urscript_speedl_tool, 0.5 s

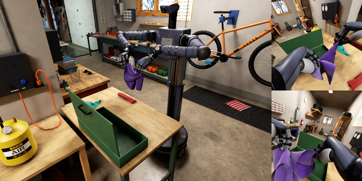R -101 444 1302, 10 80 -59, -54 -45 -71, 0, tips 15 42 125, 22 51 126, 4 50 125, -13 47 122, -28 49 109. L 13 460 1235, -30 89 34, 81 5 58, 0, tips 16 -47 121, 22 -59 125, 4 -56 124, -13 -53 122, -28 -55 109. Base. Camera 926, -1 46 89, 100 2 0

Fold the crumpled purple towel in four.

speedl(in_tool([0.017, 0.040, -0.058, -0.13, -0.39, -0.33]), a=5) # right
rq_move(255) # right
set_thumb([0.000, 0.000, 0.000]) # right
set_index([0.000, 0.000, 0.000]) # right
set_middle([0.000, 0.000, 0.000]) # right
set_ring([0.000, 0.000, 0.000]) # right
set_little([0.000, 0.000, 0.000]) # right
speedl(in_tool([0.003, -0.016, 0.049, 0.03, 0.22, -0.04]), a=5) # left
rq_move(255) # left
set_thumb([0.000, 0.000, 0.000]) # left
set_index([0.000, 0.000, 0.000]) # left
set_middle([0.000, 0.000, 0.000]) # left
set_ring([0.000, 0.000, 0.000]) # left
set_little([0.000, 0.000, 0.000]) # left
set_base([0.000, 0.000, 0.000])
